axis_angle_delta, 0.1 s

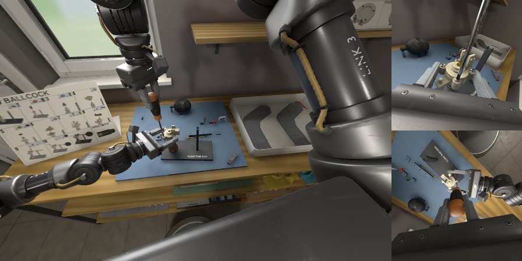R 475 14 1149, 0 0 -100, -70 72 0, 28. L 488 -9 966, 46 -86 -22, -88 -47 0, 72. Base. Head -16 50. Camera 124 -21 1398, 62 -18 -76, -28 -96 0

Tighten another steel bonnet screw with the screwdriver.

right position: 0.1 0.0 0.2; rotation: -0.29 0.91 0.31 0.2; gripper: 0.0
left position: 0.0 0.0 -0.1; rotation: 0.95 0.25 0.20 0.3; gripper: 6.2
base: 0.0 0.0 0.0
